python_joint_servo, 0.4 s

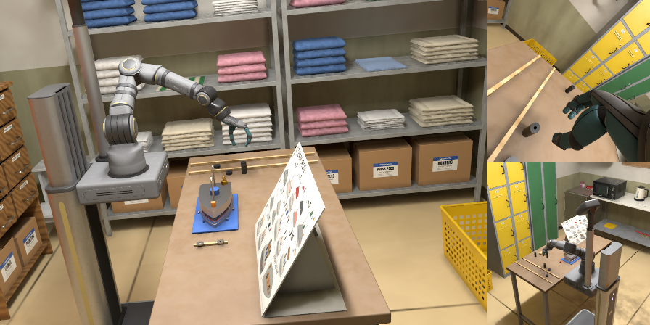R joints 88 -52 93 124 68 32 -17, 472 101 133, 0 0 -100, 97 -24 0, 36, tips 13 15 104, 20 64 105, 5 64 105. Torso joints 577. Base. Camera 519 -1642 728, -2 93 -36, 100 -1 -9
arm.servo_j([1.530, -0.899, 1.617, 2.156, 1.191, 0.559, -0.296])
arm.gripper.move(0.036)
arm.move_thumb(0.013, 0.015, 0.104)
arm.move_index(0.020, 0.064, 0.105)
arm.move_middle(0.005, 0.064, 0.105)
torso.move(0.577)
base.move(0.000, 0.000, 0.000)

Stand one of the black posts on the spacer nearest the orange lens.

arm.servo_j([1.614, -0.930, 1.809, 2.141, 1.315, 0.440, -0.314])
arm.move_thumb(0.012, 0.015, 0.104)
